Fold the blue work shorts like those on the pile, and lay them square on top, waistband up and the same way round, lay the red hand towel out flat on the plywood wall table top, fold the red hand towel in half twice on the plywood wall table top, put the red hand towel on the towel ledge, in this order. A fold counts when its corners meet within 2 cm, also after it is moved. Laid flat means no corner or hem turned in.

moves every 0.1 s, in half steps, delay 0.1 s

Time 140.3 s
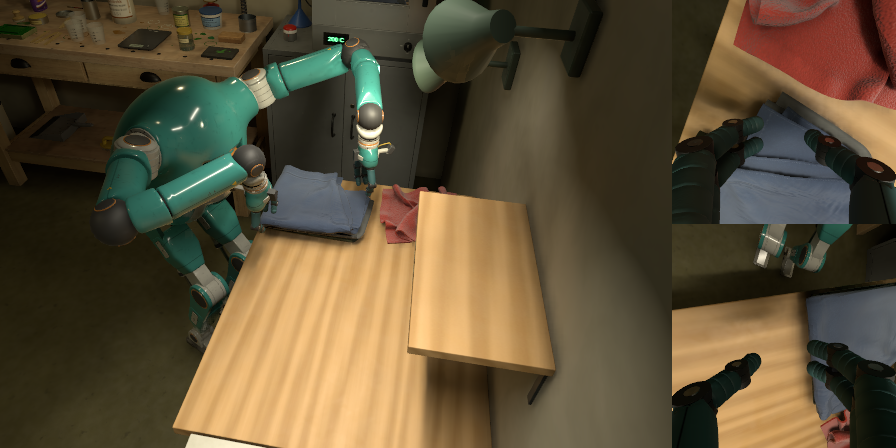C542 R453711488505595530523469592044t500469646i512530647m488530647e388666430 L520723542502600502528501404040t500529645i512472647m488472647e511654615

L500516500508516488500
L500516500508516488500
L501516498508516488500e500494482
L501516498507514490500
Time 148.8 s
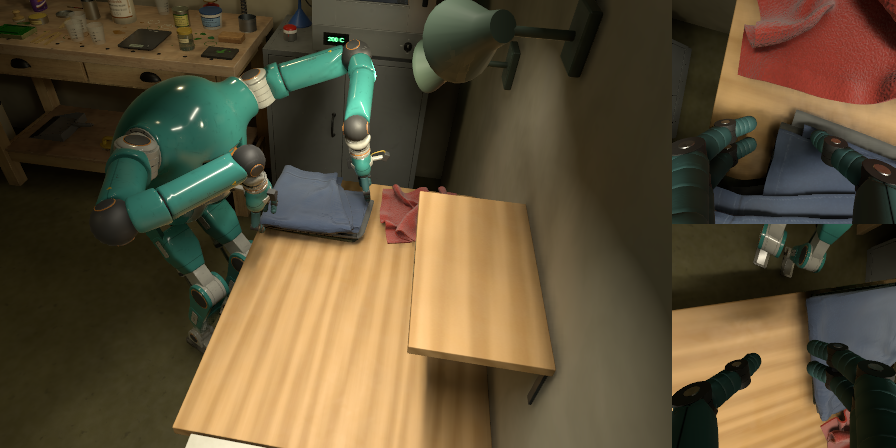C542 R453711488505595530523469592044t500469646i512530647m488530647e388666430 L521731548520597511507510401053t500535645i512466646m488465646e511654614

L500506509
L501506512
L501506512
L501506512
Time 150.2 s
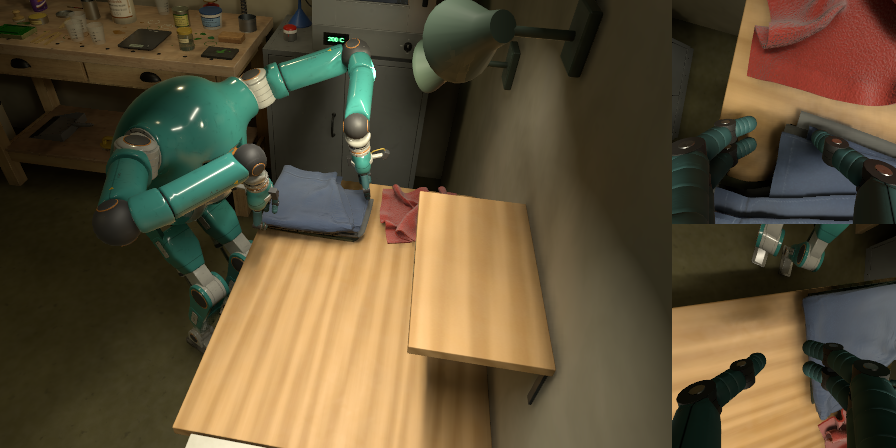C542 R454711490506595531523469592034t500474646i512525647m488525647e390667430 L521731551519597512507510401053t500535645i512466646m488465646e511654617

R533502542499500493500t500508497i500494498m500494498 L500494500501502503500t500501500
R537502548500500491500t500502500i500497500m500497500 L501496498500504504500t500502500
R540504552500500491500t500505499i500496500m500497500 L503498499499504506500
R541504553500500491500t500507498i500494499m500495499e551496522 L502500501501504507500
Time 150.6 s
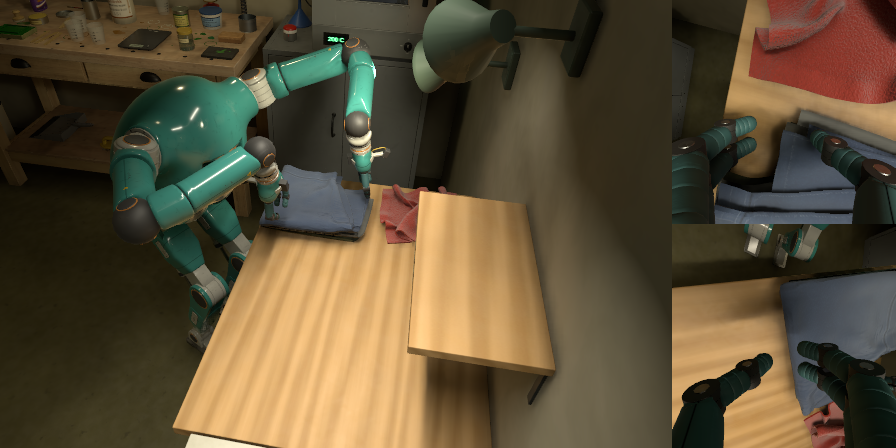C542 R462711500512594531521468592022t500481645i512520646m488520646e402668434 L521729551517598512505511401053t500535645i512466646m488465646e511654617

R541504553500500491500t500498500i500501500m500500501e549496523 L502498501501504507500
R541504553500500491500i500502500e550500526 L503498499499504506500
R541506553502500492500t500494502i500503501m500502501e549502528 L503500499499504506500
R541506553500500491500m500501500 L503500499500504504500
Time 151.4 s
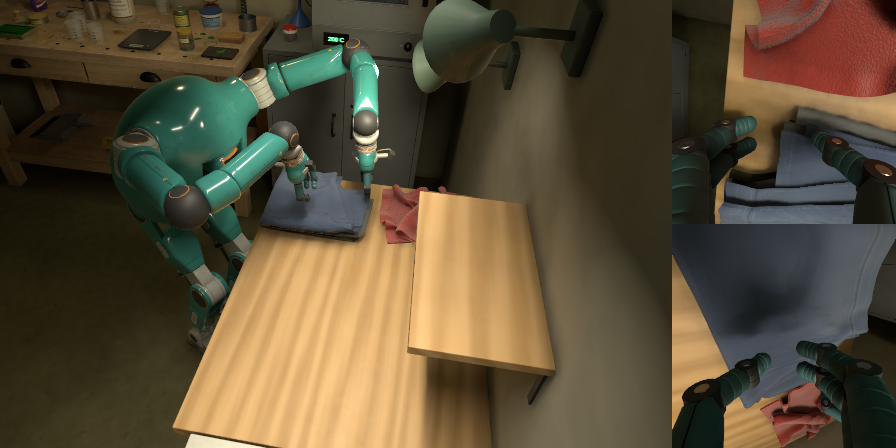C542 R480714522523592530516465592024t500479646i512520647m488520647e421668446 L522729550509599511498511401054t500536645i512466646m488465646e511655617

R544506556499500488500 L503500499499504506500e499496497
R544508556500500487500 L503500499500504504500
R542510555500500487500e539498545 L504498497500504504500
R543510554501500489500 L504500497499504506500
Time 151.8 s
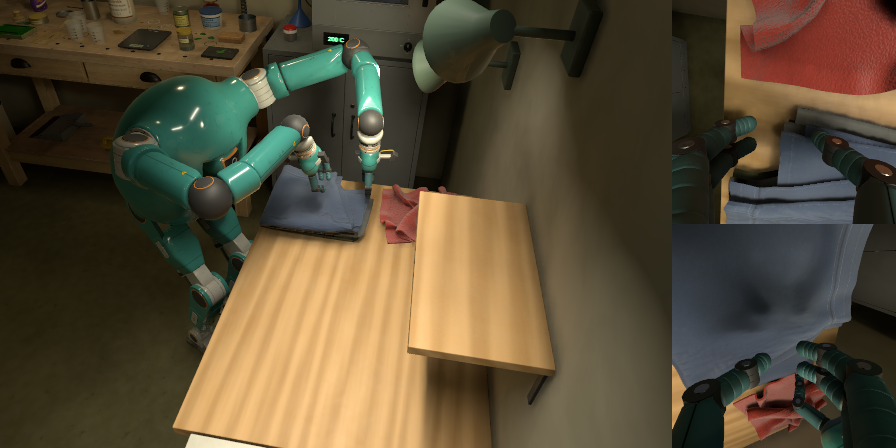C542 R490715535531590530513465593024t500479646i512520647m488520647e431669455 L522729550504599511495512401054t500536645i512466646m488465646e511655617

R542512551501500489500 L503500499499506506500
R539514547500500487500 L504500497499506506500
R537518539499500488500 L504500497501504507500
R533522533500500491500 L504500497501504507500
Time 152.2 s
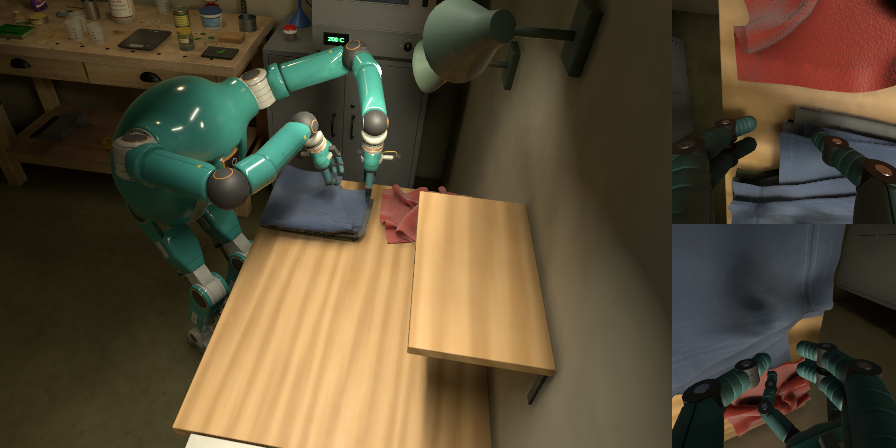C542 R500718548540587530509464593024t500479646i512520647m488520647e440671467 L523729549499599511490511401054t500536645i512466646m488465646e511656616

R527530526 L504500497
R522536519 L503500499501502503500
R516534512 L503500499500502504500
R510528507
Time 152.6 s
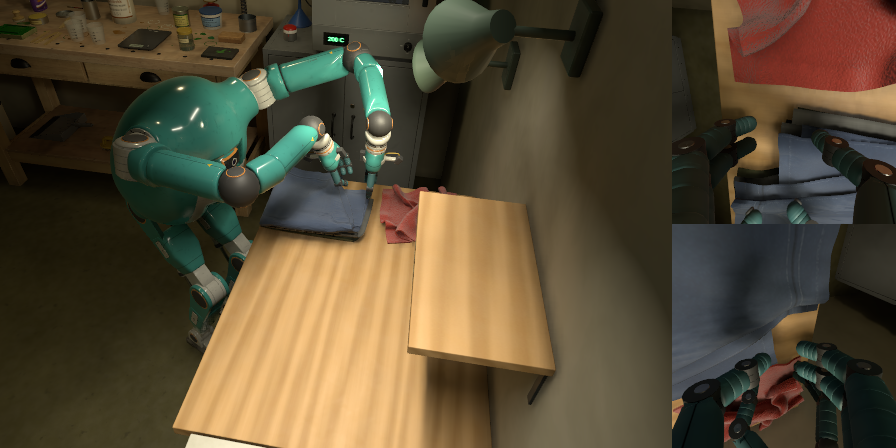C542 R505724553542586530509464593024t500479646i512520647m488520647e443674471 L524729549496599512488511401054t500536645i512466646m488465646e512656615

R505516504
hold
hold
R503504504e502494505 L500502500
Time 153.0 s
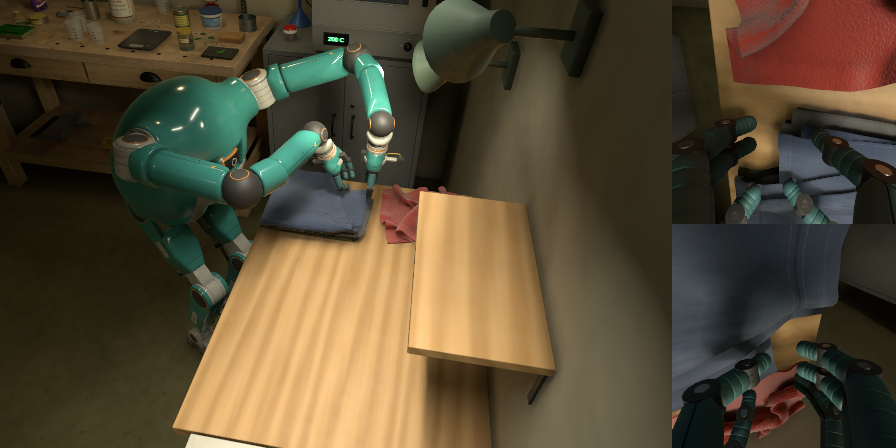C542 R507728554542586530509463593024t500479646i512520647m488520647e444677473 L524729549495599511487511401054t500536645i512466646m488465646e512657615

R506508507 L500504500
R507508508 L500506500
R506508507 L500506500
hold
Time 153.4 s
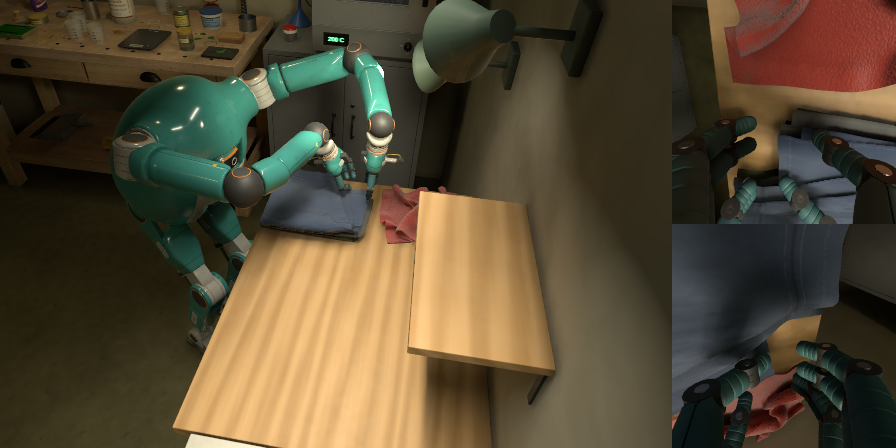C542 R508730555542586530509463593024t500479646i512520647m488520647e444677474 L524730549495599511487511401054t500536645i512466646m488465646e512657615

hold
R500500500
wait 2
R500502500 L500502500
R500504500
R500504500 L500502500
hold
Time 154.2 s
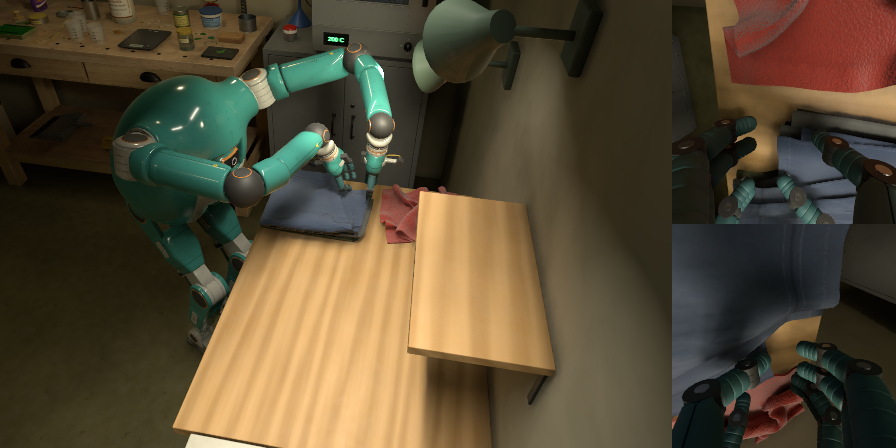C542 R508730556542586530509463593024t500479646i512520647m488520647e445677475 L524730549495599511487511401054t500536645i512466646m488465646e512657615

hold
R500502500 L500502500
R500504500
R500504500 L500502500
hold
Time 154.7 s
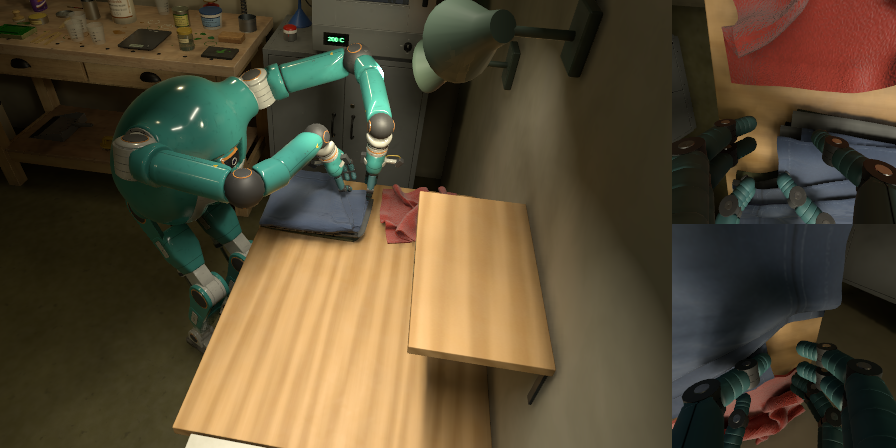C542 R508731556542586530509463593024t500479646i512520647m488520647e445677475 L524730549495599511487511401054t500536645i512466646m488465646e512657615

hold
hold
R500504500 L500502500
hold
R500504500 L500502500
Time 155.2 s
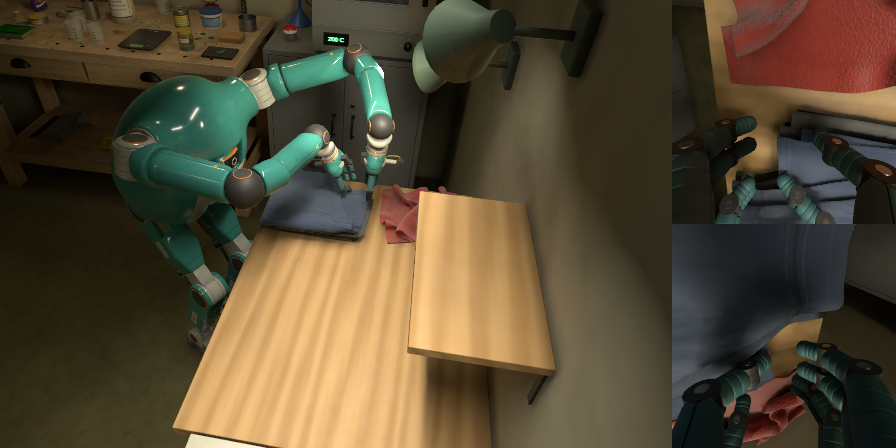C542 R508731556542586530509463593024t500479645i512520647m488520647e445678475 L524731549495599511487511401054t500536645i512466646m488465646e512657615

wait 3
R500504500 L500502500
R500506500 L500504500
hold
Lt500501501
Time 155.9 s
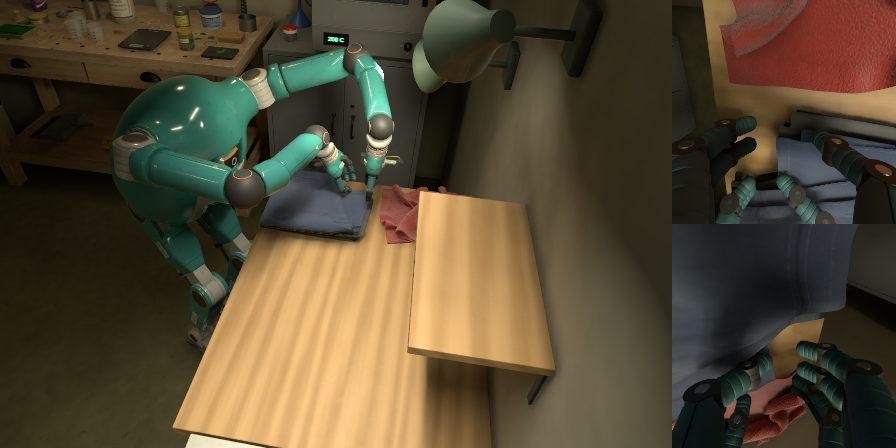C542 R508732556542586530509464593023t500480645i512520647m488520647e445678475 L524731549495599511487511401053t500535645i512466646m488465646e512657615

Rt500498501
hold
Rt500497501
R502506501
R502508501 Lt500502500
R500508500
R500508500t500496501
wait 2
R500510500t500495502 Lt500502500
R500512500
Rt500494502
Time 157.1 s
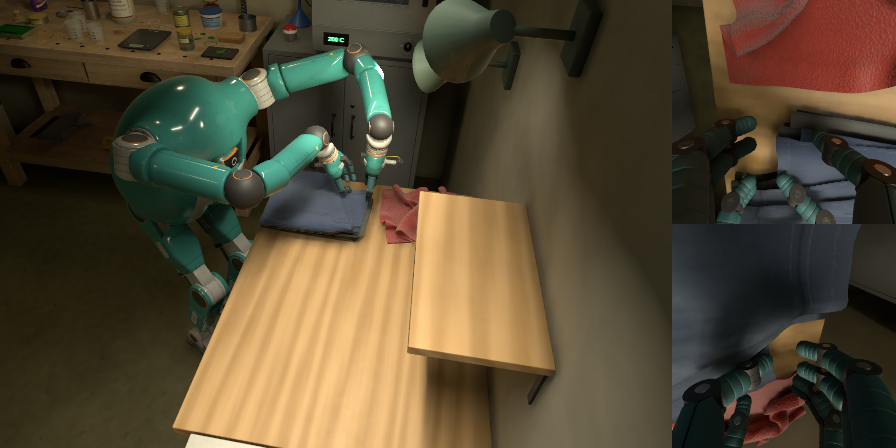C542 R508732556543586530508464593022t500481645i512520647m488520647e445678475 L524731549495599511487511401054t500536646i512466646m488465646e512658615

hold
Rt500493502 Lt500502501
hold
Rt500492503
hold
Rt500492503 L502504501
Rt500491503
Lt500501500
hold
Rt500491502
hold
L501504503
R500512500t500490503 L501504507
L500504509
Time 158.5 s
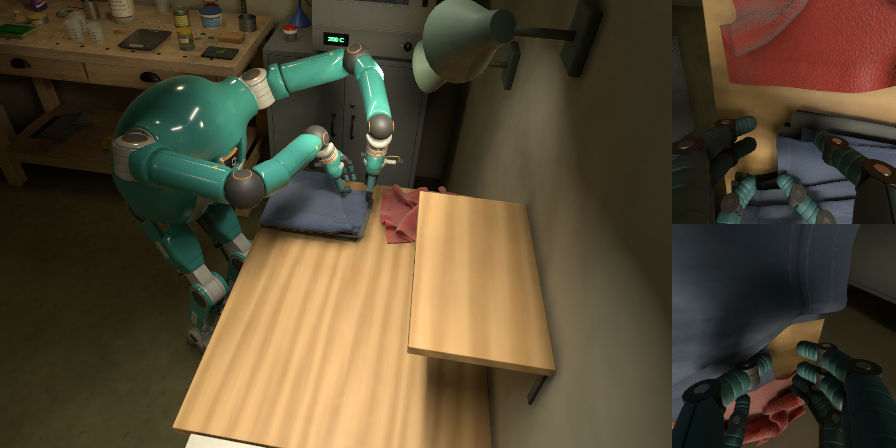C542 R508732556543585530508464593023t500480645i512520647m488520647e445678475 L524731549495599511487510401055t500537646i512466646m488465646e512658615

L500504509t500500499
L501504512t500499499
L501504512t500498499
L502504510t500497500
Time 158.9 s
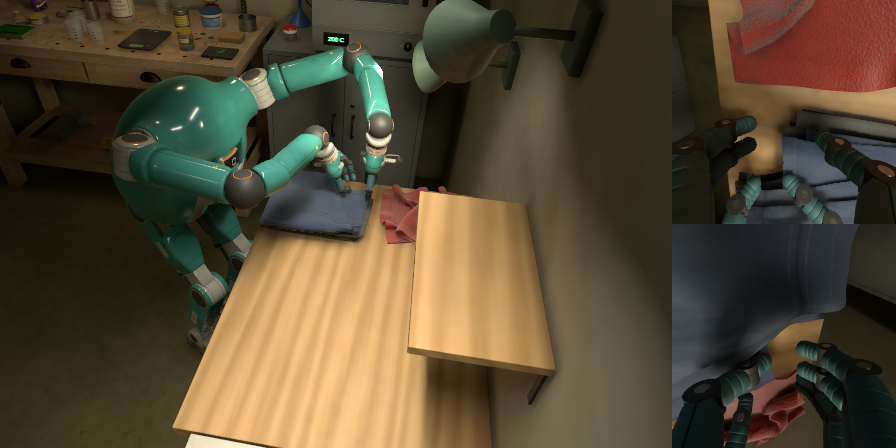C542 R508732556543585530508464593024t500479645i512520647m488520647e445678475 L524731551495599511487510401057t500539645i512466646m488465646e512658617

Rt500490502 L500502509
L501502507t500496500
Lt500495500
hold
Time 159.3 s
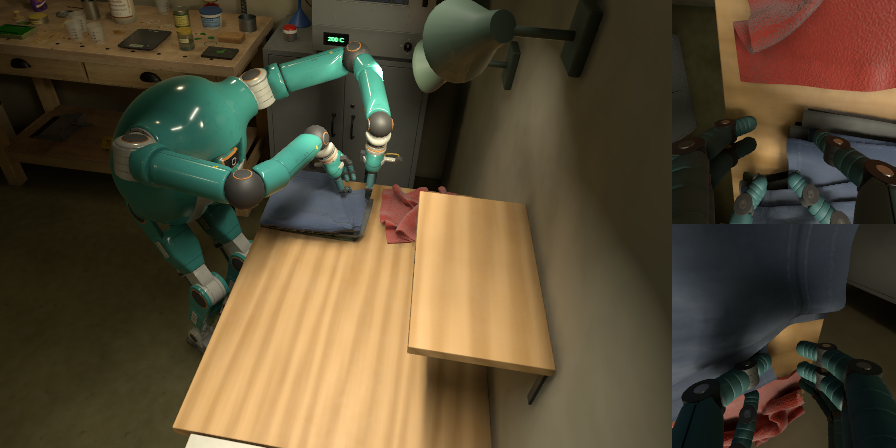C542 R508732556543585530508464593024t500479645i512520647m488520647e445678475 L523731552495599511487510401055t500537645i512466646m488465646e512658618

hold
R501514498 L502504501
hold
Rt500490503 L502504501
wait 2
L501504503
L501504507
L503504508
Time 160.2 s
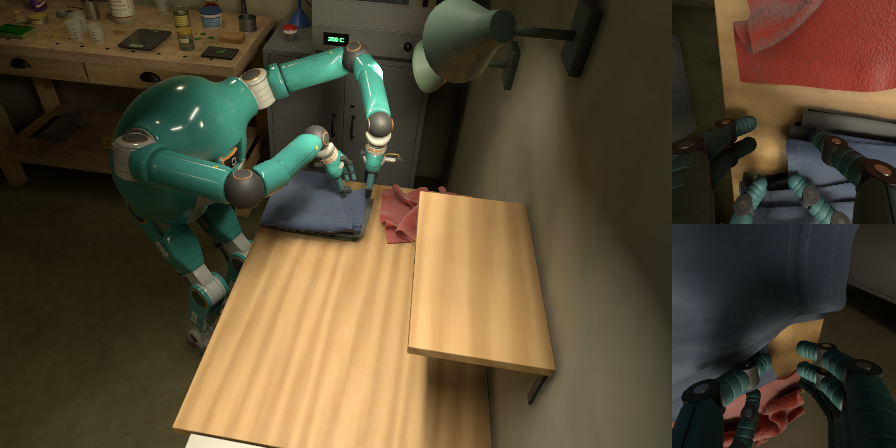C542 R508732556543585530508463593023t500479645i512520647m488520647e445678475 L523732553495599511487510401053t500536645i512466646m488465646e512658619

Rt500490503 L505504509t500499500
L504504511
Rt500491503 L502504510
L502504510
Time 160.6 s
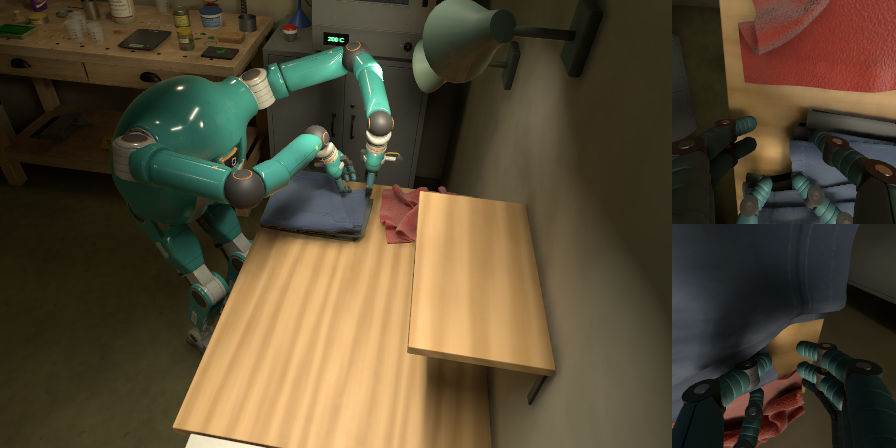C542 R508732556543585530508463593023t500480645i512520647m488520647e445678475 L524732554495599511487510401055t500537645i512466646m488465646e511658620

L502504510t500497500
L503504508
Lt500496500
hold
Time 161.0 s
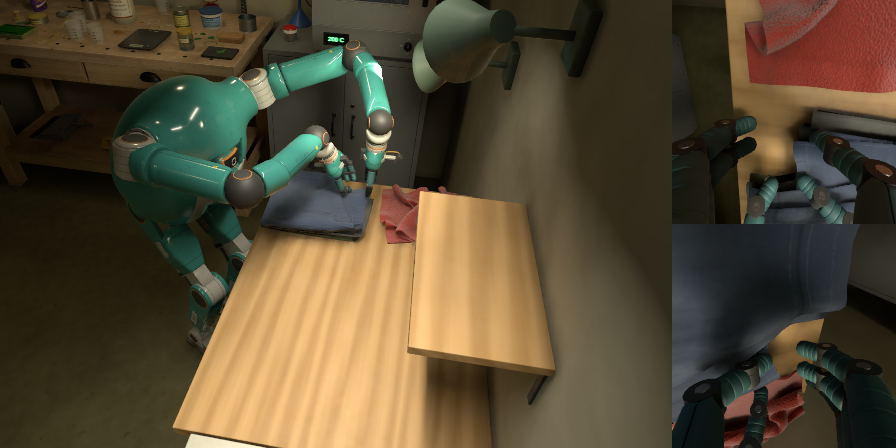C542 R508732556543585530508464593023t500480645i512520647m488520647e445678475 L524732555495599511487510401055t500537646i512466646m488465646e511658621

hold
R499514497 L502504505t500496500
L503504508t500496500
R500514496t500489503 L504504511t500496500
L502504510
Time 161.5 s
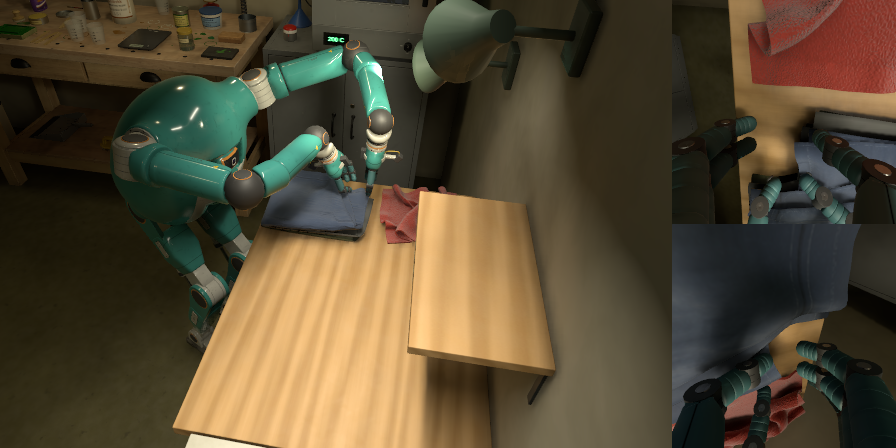C542 R508732556543585530508463593022t500480645i512520647m488520647e445678475 L524732556495599511487510401055t500537646i512466646m488465646e511658622

L501506507t500496500
hold
hold
R500508496
R500502496 Lt500496499
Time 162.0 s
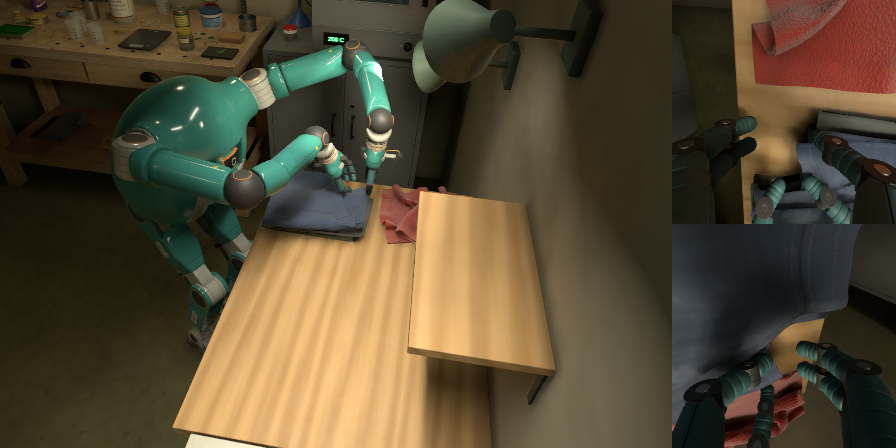C542 R508732556543585530508463593023t500480645i512520647m488520647e445678474 L524732557495599510487510401054t500536646i512466646m488465646e511658623

R500496496t500488502
R502492496
R501490498 Lt500496500
R501490498t500497500
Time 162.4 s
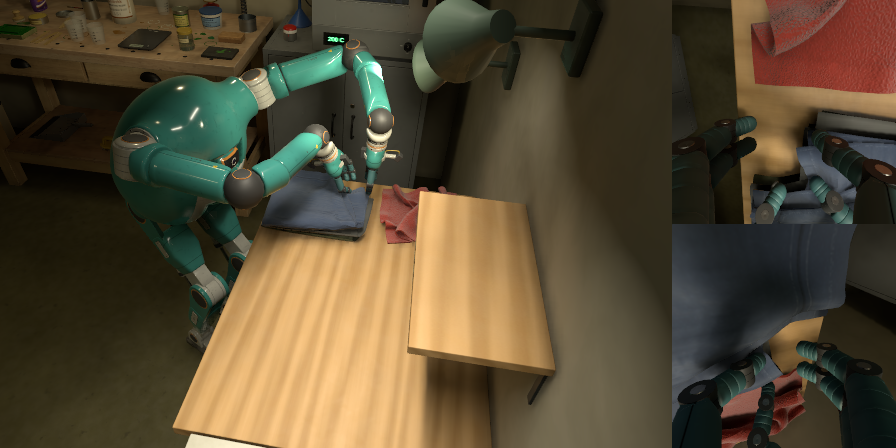C542 R508731555542586530509464593031t500472647i512520647m488520647e444678474 L524732557495599510487510401054t500536645i512466646m488465646e511658623

R501492498t500499500
R502496501t500502500
Rt500504500
Rt500506499
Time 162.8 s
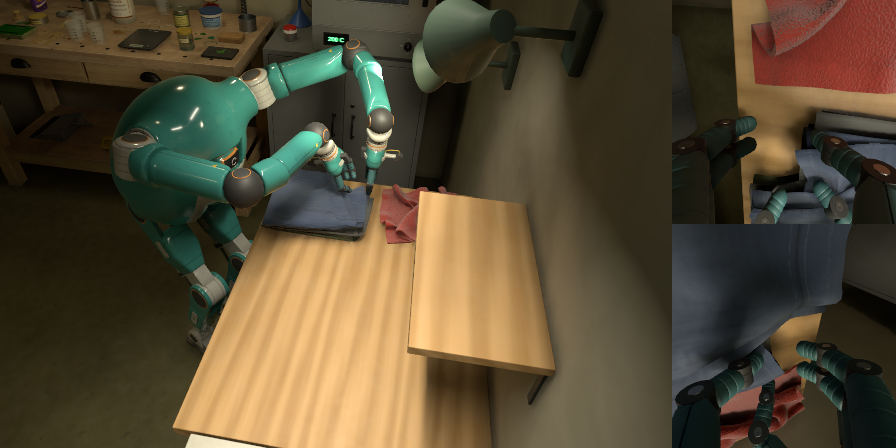C542 R508729555542586530509463593031t500472647i512520647m488520647e444677474 L524731557495599510487510401052t500535645i512466646m488465646e511658623

Rt500506499 Lt500498500
Lt500499500
hold
R500498500 L501504503
R497496496 L500500500t500499500
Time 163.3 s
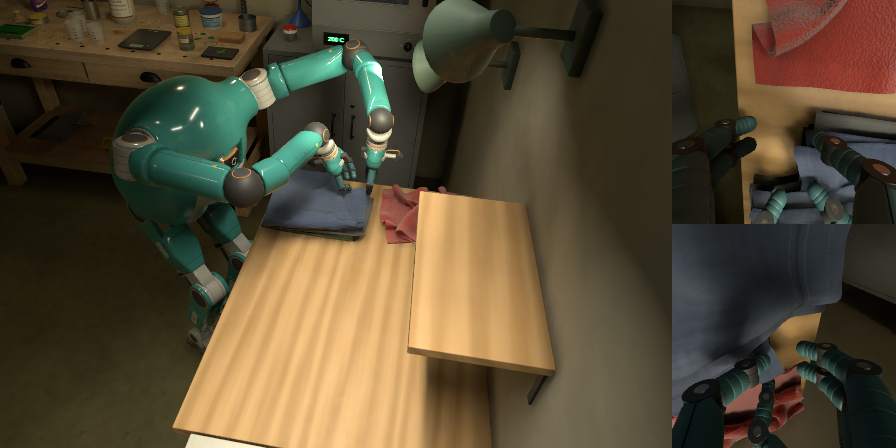C542 R508729555542586530509463593025t500478646i512520647m488520647e444677474 L524731557495599510487510401052t500535645i512466646m488465646e511658623

R495492496 L501496498t500500501
R494488495 L503492499
R491486496 L505486498
R489484495 L510480498t500501499
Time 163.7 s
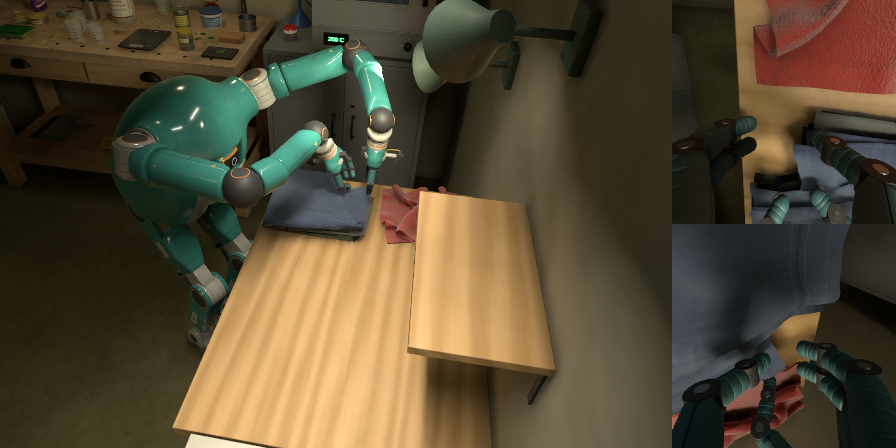C542 R507727554542586530509463593025t500478646i512520647m488520647e444675473 L525730557495599511487511401053t500535646i512466646m488465646e511657622

R489482495 L510474498t500501499
R488482497 L508470497
R492488498 L505476498t500501500
L503490499
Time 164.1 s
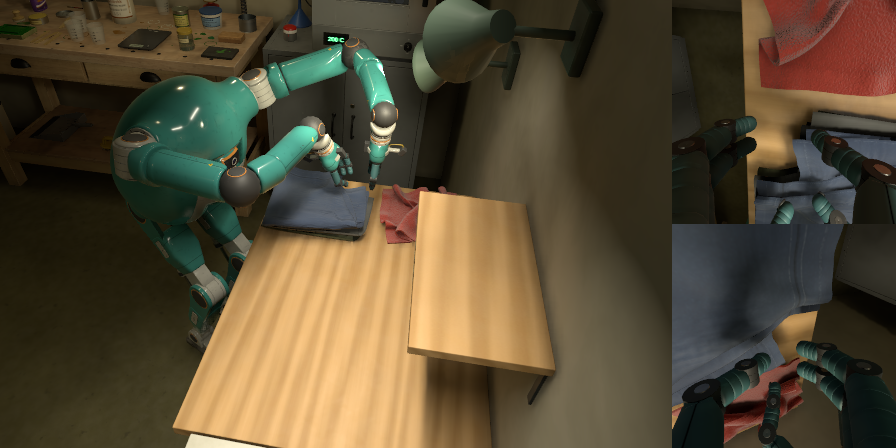C542 R505723553542586530509463593025t500478646i512520647m488520647e443674471 L527725556495599511487511401053t500536645i512466646m488465646e510656622

R500500500
R500500500
hold
R498498504 L499500502
R493496510 L495500502
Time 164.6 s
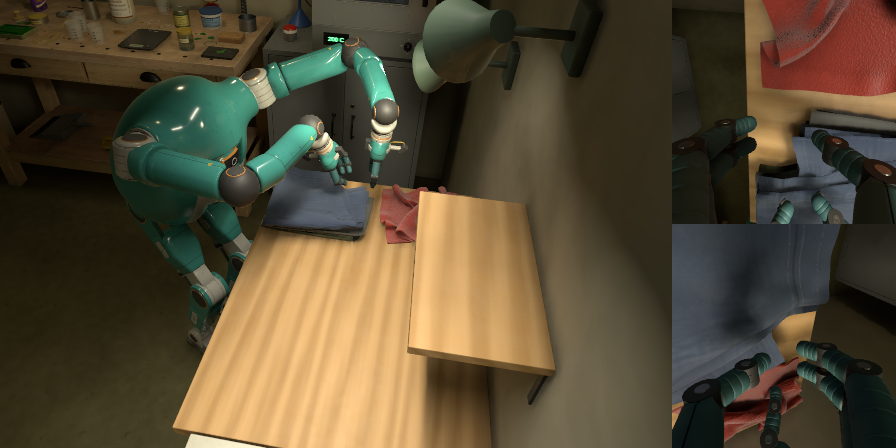C542 R504723553542586530509463593025t500478646i512520647m488520647e443673471 L527724556495599511487511401054t500536645i512466646m488465646e510656622

R486494520 L491500505
R480494528e505486513 L486502507e496494509
R476494531 L486502507e496494509
R475496530 L486502507e497496507
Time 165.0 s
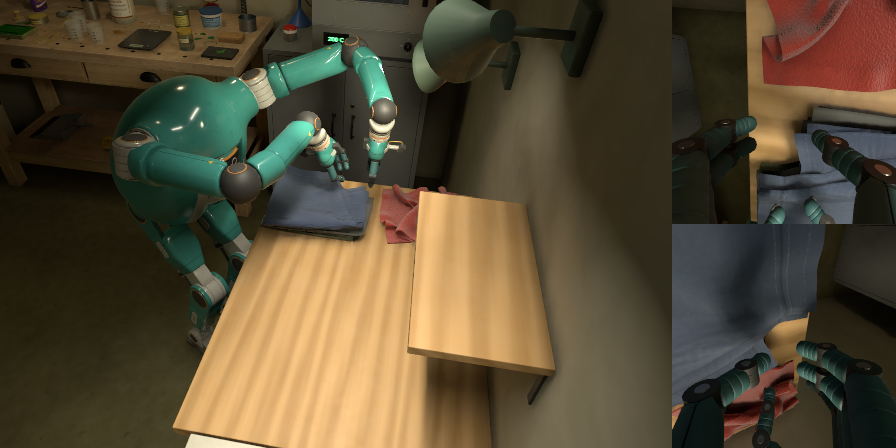C542 R502722557542586530509463593025t500478646i512520647m488520647e443672473 L525724557495599511487511401054t500536645i512466646m488465646e510655623

R476496528 L486504507
R476498528 L488504506
R476500528 L488504506
R475502526 L488504506
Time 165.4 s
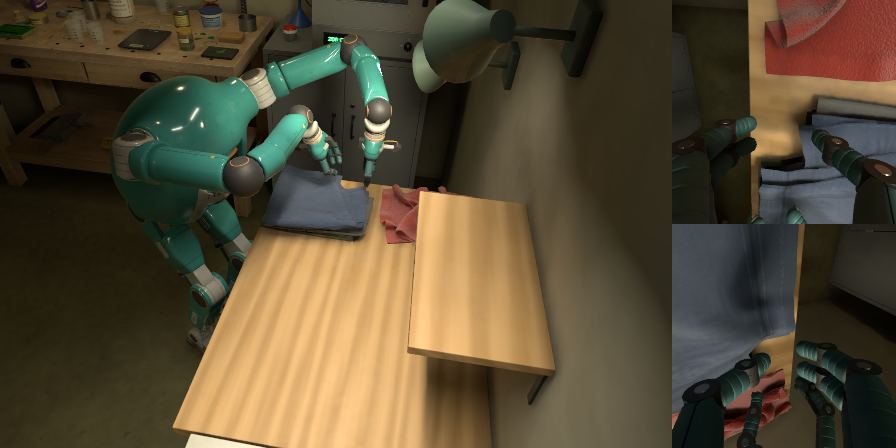C542 R496721564542586530509464593025t500478646i512520647m488520647e445670476 L522724559495599511487511401054t500536645i512466646m488465646e509655625

R474504523 L490506506
R474510523 L490508506
R474516523 L490510506
R475522521 L492512507
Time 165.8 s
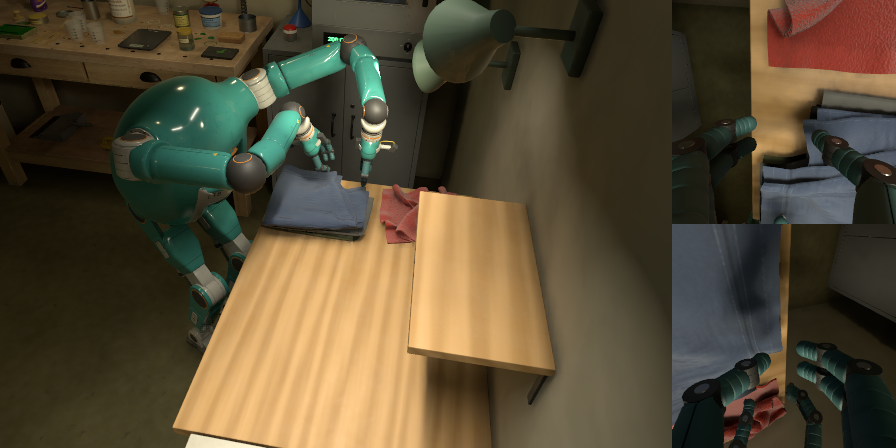C542 R489722570542586530509464593025t500478646i512520647m488520647e446670480 L520726560495599511487511401054t500536645i512466646m488465646e509655627

R478522518 L495512506
R482518514 L496510505
R488512507 L496506503
hold
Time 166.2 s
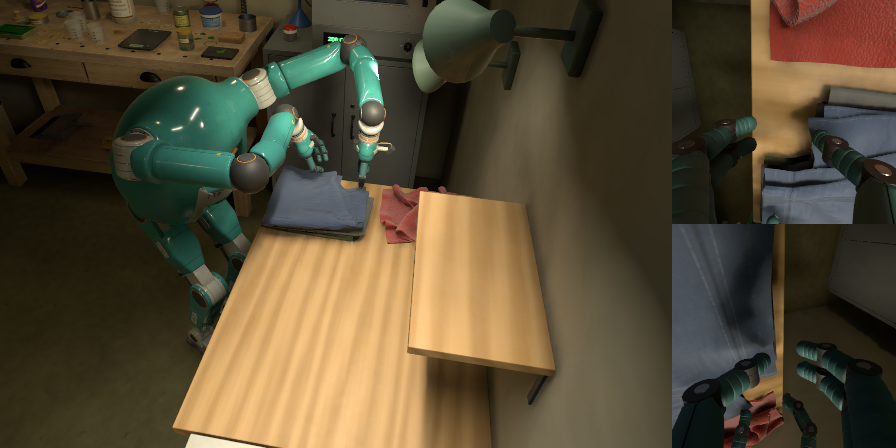C542 R485727573542586530509464593025t500478646i512520647m488520647e447672482 L518728561495599511487511401054t500536645i512466646m488465646e509656628

hold
hold
R502506501 L501502498
R500510500 L501506498
R500512500 L501506498
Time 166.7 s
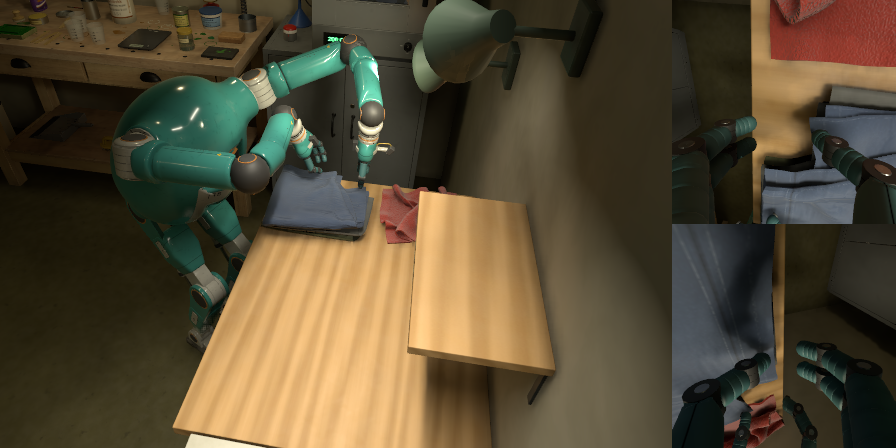C542 R485727573542586530509464593025t500478646i512520647m488520647e447673482 L518729561495599511487511401054t500536645i512466646m488465646e509656628

R500512500 L500504500
R500508500 L500504500
hold
hold
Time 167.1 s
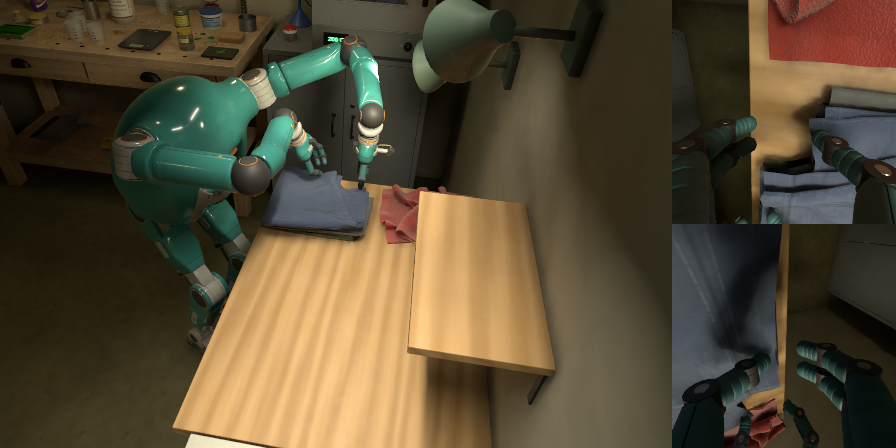C542 R484729573542586530509464593025t500478646i512520647m488520647e447674482 L518730561495599511487511401054t500536645i512466646m488465646e509656627

hold
R500504500t500501499
R500506500e499496497
hold
hold
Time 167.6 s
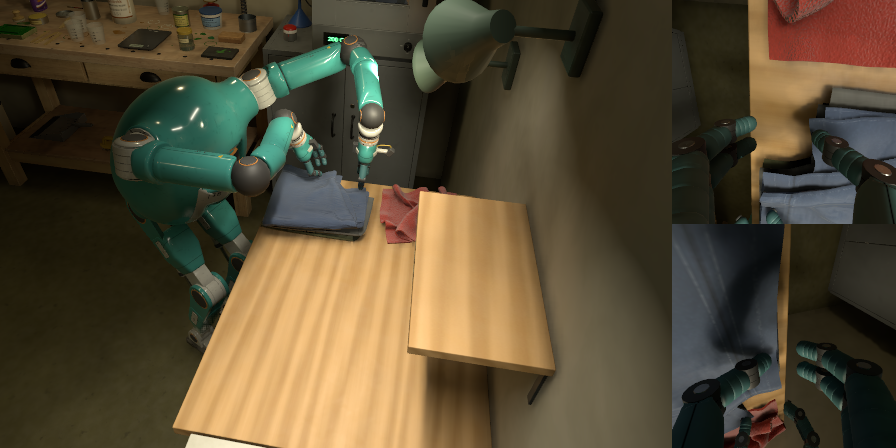C542 R484730573542586530509464593023t500479645i512520647m488520647e447674482 L518730561495599511487511401054t500536645i512466646m488465646e509656627

hold
R501504503t500499501
R499506502
R500506500
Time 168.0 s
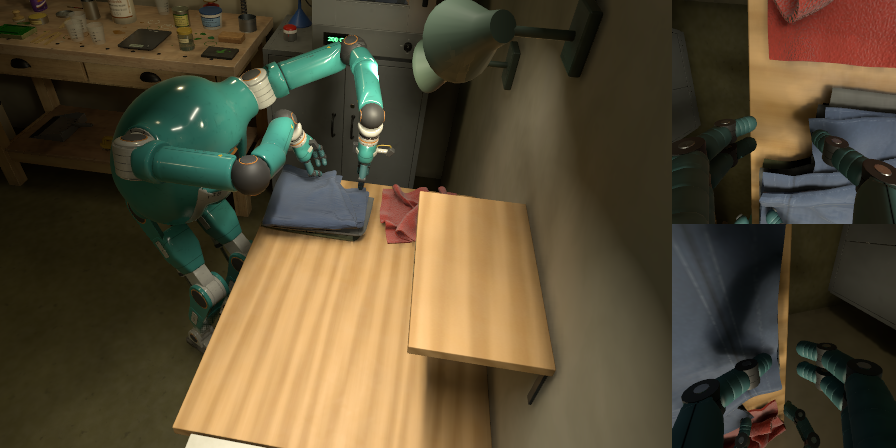C542 R484730573542586530509464593023t500480645i512520647m488520647e447674483 L518730561495599511487511401054t500536645i512466646m488465646e509656627

L500500500
hold
Rt500498501
Rt500497501
R499508502
R499510502 L500500500
Rt500497502
Rt500496502
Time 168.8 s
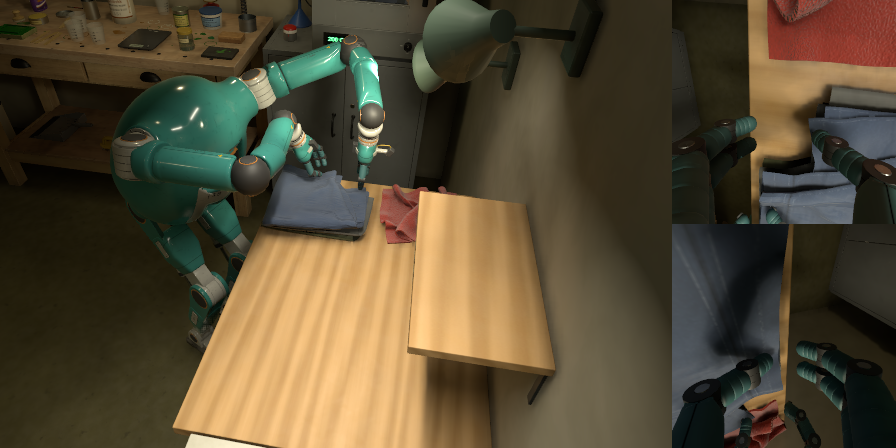C542 R484731573542586529509464593022t500481645i512520647m488520647e447674483 L518730561495599511487511401054t500536645i512466646m488465646e509656627

hold
R501510503t500495502
hold
Rt500494502 L502502501
L503506499
hold
Rt500494502 L502502501
Rt500493502
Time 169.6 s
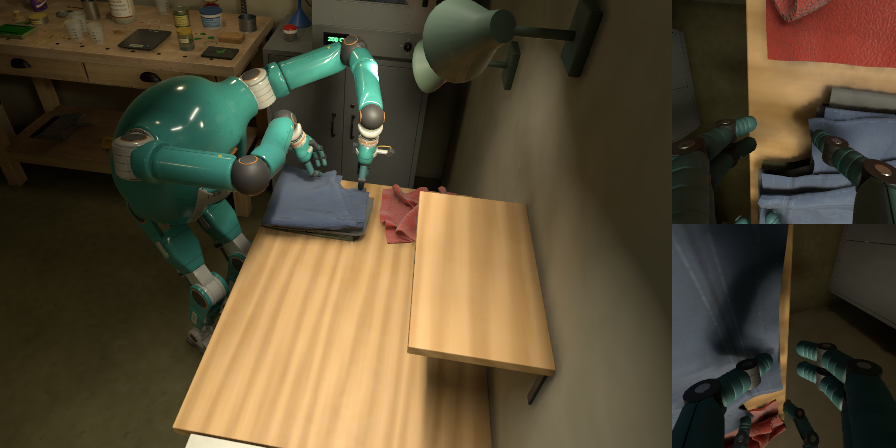C542 R484731573542586529509464593023t500480645i512520647m488520647e447674483 L518730561495599511487511401054t500536645i512466646m488465646e509656627

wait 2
L504500500
Rt500493503 L508500497
L508502497
L510502498
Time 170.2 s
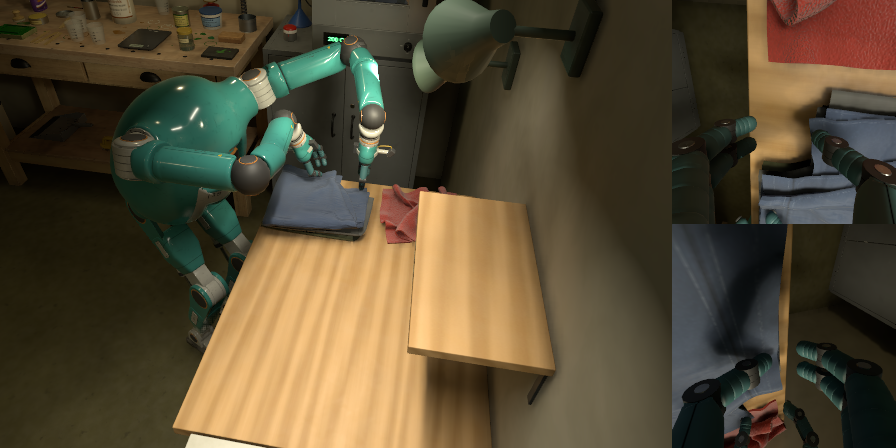C542 R484731573542586529508464593023t500480645i512520647m488520647e448674483 L519730561495599511487511401054t500536645i512466646m488465646e509657627

Rt500492502 L510500498
L508500497
L505502498
hold
